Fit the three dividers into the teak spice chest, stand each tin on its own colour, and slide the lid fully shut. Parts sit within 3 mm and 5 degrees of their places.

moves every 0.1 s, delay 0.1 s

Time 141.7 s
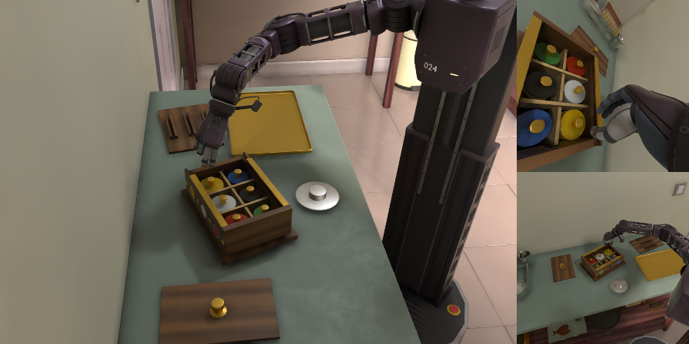C539 R470693502477597509477504403022t512522605i519556605m505557606r492534555l482533550e515647579

R501499503 B502502500
R501499505 B503503500
R501499506 B503504500
R501500506 B504504500
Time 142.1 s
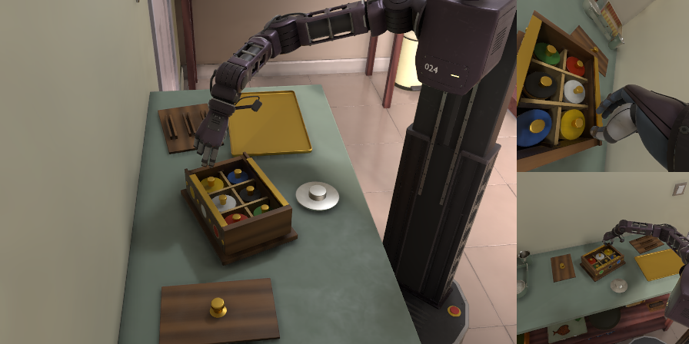C539 R470693502477597509477504403022t512522605i519556605m505557606r492534555l482533550e515647579

R501500506 B504504500
R500500507 B504505500
R500499508 B505505500
R501499508 B506506501
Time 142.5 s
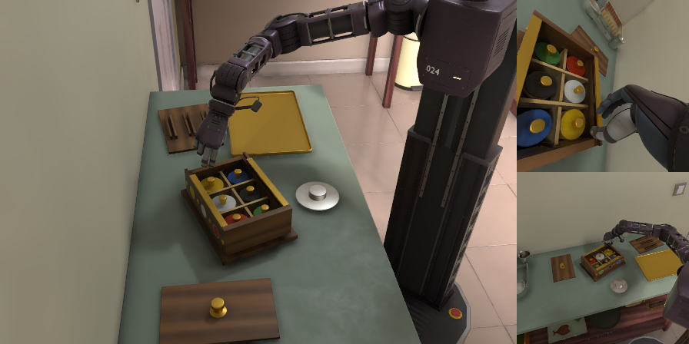C539 R470693502477597509478504403022t512522605i519556605m505557606r492534555l482533550e516646579

R501499509 B506506501
R500500510 B506507500
R500499510 B506507500
R500499511 B507507500
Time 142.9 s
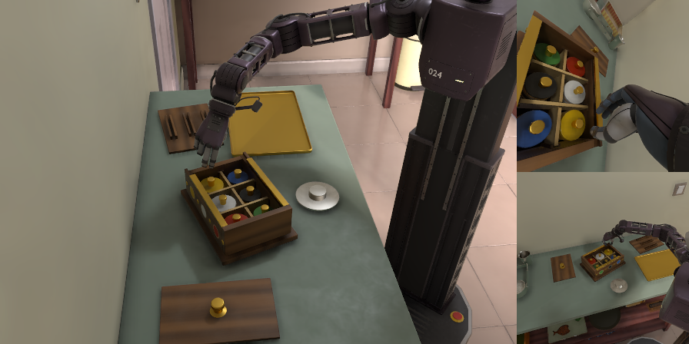C539 R470693502477597509478504403022t512522605i519556605m505557606r492534555l482533550e517646579

R500499512 B507508500
R500499512 B508508500
R500499513 B508509501
R500499513 B509509501
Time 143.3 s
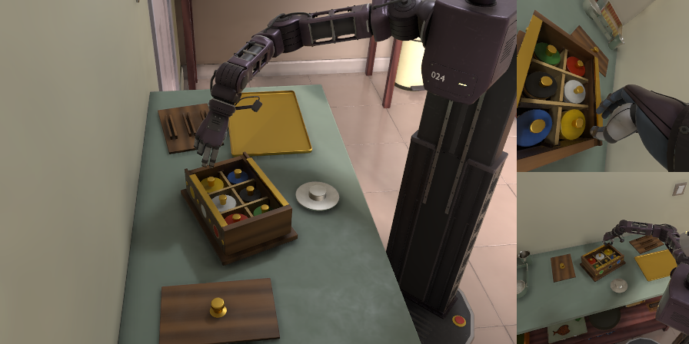C539 R470693502477597509478504403022t512522605i519556605m505557606r492534555l482533550e518645578

R500500514 B509509500
R500500514 B509509500
R499499516 B509510500
R500499515 B509511500
